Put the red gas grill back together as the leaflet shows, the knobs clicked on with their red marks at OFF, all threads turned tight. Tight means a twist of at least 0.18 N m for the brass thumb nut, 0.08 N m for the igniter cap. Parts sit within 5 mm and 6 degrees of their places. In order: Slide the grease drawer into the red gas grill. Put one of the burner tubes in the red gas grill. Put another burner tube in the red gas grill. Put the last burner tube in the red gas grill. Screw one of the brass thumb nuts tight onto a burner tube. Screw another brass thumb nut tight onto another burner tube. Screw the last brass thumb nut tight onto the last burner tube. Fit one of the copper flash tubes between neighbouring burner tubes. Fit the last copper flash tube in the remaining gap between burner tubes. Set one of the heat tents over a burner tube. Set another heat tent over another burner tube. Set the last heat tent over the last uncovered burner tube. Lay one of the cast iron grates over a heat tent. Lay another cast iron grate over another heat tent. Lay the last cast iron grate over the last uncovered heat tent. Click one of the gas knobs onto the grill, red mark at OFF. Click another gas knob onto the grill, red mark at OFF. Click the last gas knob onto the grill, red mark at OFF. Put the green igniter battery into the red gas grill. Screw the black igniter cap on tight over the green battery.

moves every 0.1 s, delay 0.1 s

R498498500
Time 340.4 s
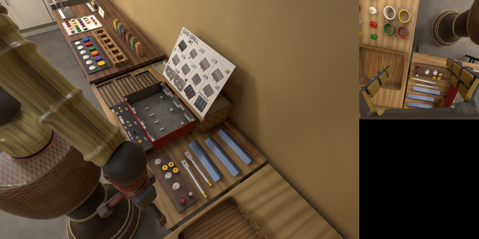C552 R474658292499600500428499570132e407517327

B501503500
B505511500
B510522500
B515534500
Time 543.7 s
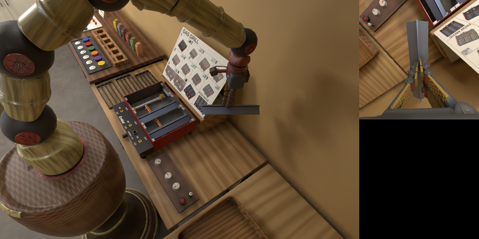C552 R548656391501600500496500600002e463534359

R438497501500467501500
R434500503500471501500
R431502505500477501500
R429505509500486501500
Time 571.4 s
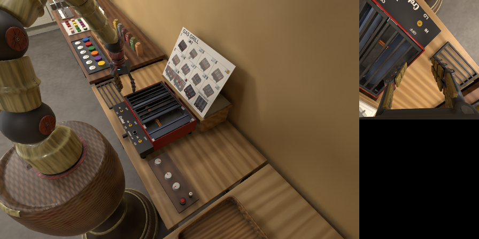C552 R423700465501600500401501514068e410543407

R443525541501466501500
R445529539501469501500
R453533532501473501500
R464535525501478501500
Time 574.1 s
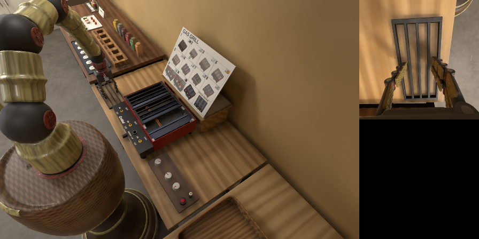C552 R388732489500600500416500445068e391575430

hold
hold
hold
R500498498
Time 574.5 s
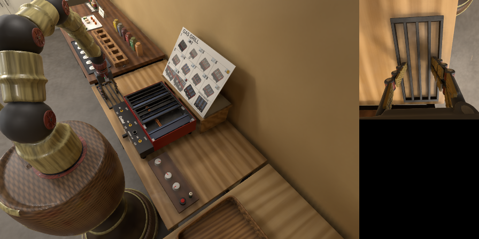C552 R388734489500600500416500445066e391576430

hold
hold
hold
hold
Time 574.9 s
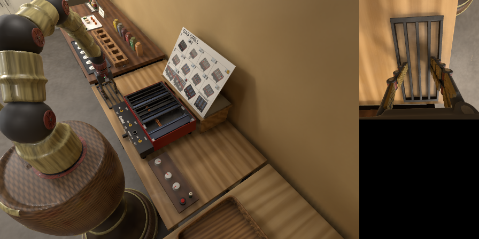C552 R388734489500600500416500445061e391576430

hold
hold
R500487498500502500500
R500474498500505500500
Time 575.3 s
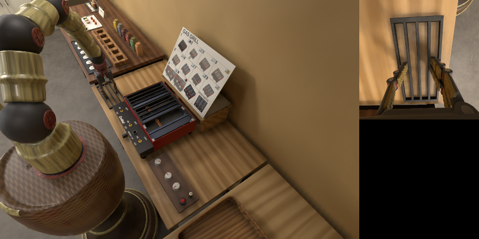C552 R388734489500600500416500445061e391576430

R500454500501509500500
R501440500501511500500
R507431494501514500500
R514433487500516500500
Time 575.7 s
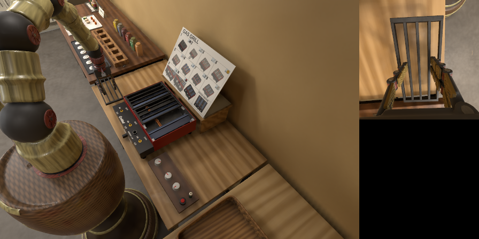C552 R388721488500600500411500454061e391565425

R526443478500518500500
R535455470500519500500
R543468463500520500500
R546477460499520500500
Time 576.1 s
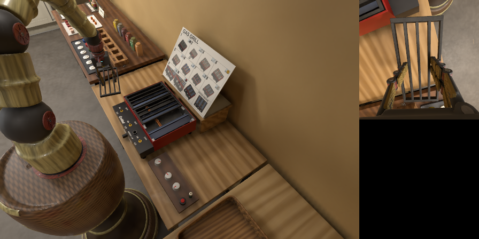C552 R397699481500600501403500477061e396547414

R547485458499520500500
R548488458500521500500
R548491458500522500500
R548493458500522500500
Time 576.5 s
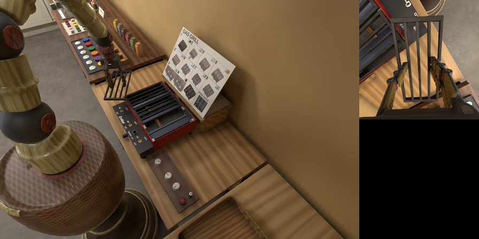C552 R415694465500600500400499506061e406539403

R548495458499521499500
R548495457499521499500
R548495458500521499500
R549495457500521499500
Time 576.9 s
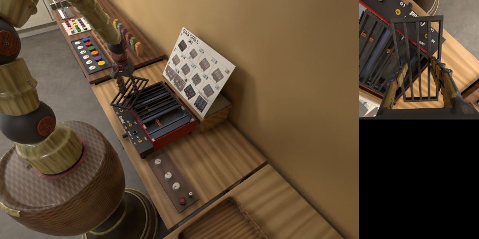C552 R434693449499600500406500535061e416535395

R549496457500521499500
R549496457500520500500
R549496457500519500500
R550497457500519499500
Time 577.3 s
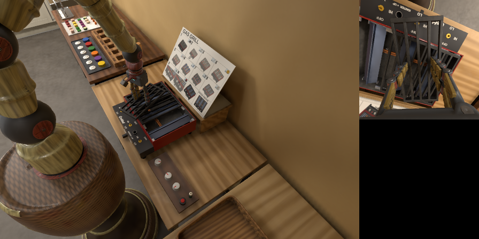C552 R454692433499600500420499561061e426533386

R550497457500518498500
R548499458499516499500
R543500462499513499500
R537503468500510499500
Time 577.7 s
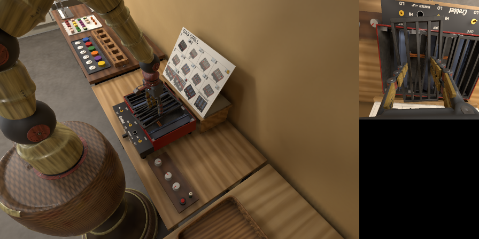C552 R473693416499600500438499578061e437533378

R526505478500507499500
R516506486500505499500
R507503494
hold
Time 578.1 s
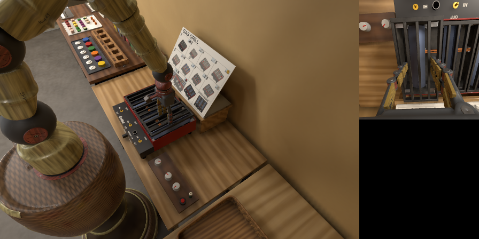C552 R484696407499600500447499585061e444535374

hold
hold
hold
R501502500
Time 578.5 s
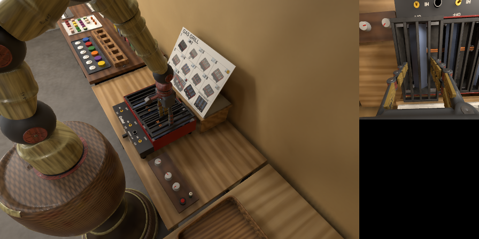C552 R485697406500600500448500585061e445536374

R501507500
R500507500
R500502500
R499498499
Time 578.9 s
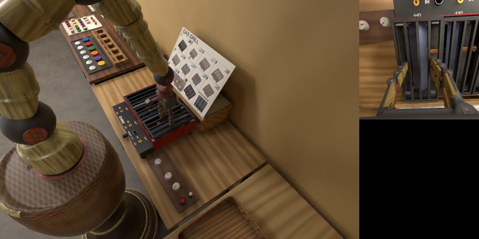C552 R485700407500600500448500585061e446538376

R499498498
hold
hold
hold
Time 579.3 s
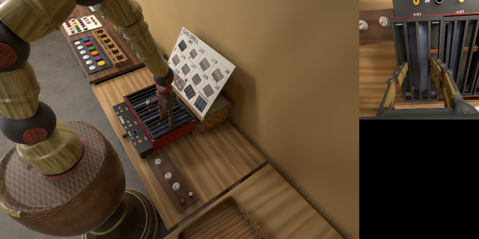C552 R485701407500600500448500585061e447539376

R499496500500499499500
R499498500
R499503499
R500507499
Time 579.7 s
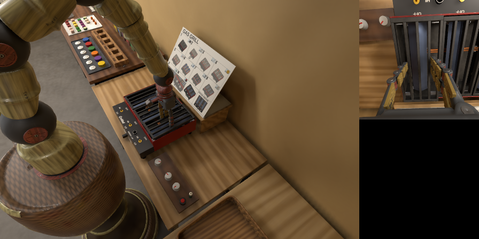C552 R485701407500600500447500585061e447539376

R500507499
R501503499
R499499498
R499497498
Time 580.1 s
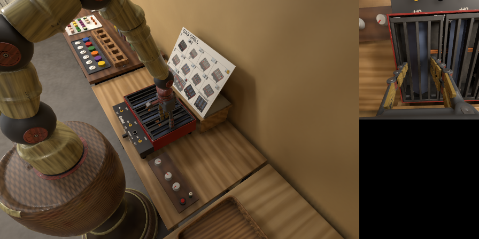C552 R485705407500600500447500585061e449542378

hold
hold
R499499499500500500510
R499499499500500500507
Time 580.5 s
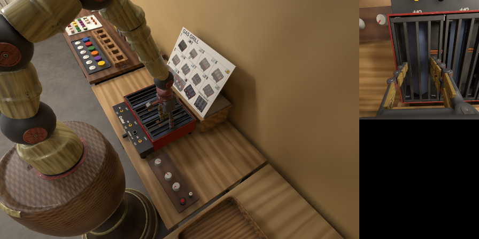C552 R485705407500600500447500585061e449542378

hold
hold
hold
hold
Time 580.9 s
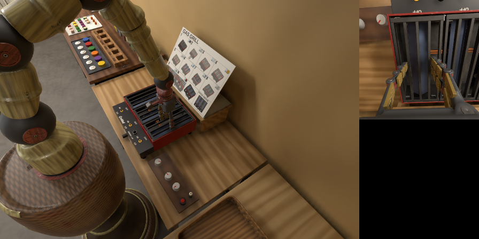C552 R485705407500600500447500585066e449542378

hold
hold
hold
R500499499
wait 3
R499488499
R499478498500502500500
